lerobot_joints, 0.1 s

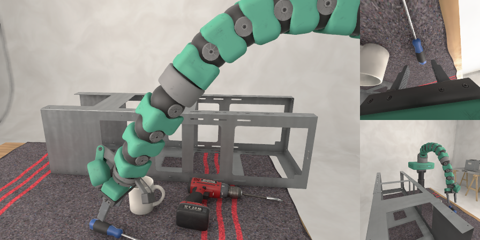R joints 11 28 -8 15 -33 5 53, 783 -52 811, 44 -14 -89, 29 96 -1, 56. Torso joints 476. Camera 520 536 1257, 12 -95 -30, -99 -12 0
{"j1.pos": 11.4, "j2.pos": 27.6, "j3.pos": -8.2, "j4.pos": 14.7, "j5.pos": -33.4, "j6.pos": 5.1, "j7.pos": 52.7, "grip.pos": 51, "t1.pos": 476.1}

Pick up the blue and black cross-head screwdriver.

{"j1.pos": 11.7, "j2.pos": 28.1, "j3.pos": -8.0, "j4.pos": 14.1, "j5.pos": -32.3, "j6.pos": 5.3, "j7.pos": 50.4, "grip.pos": 48, "t1.pos": 476.1}
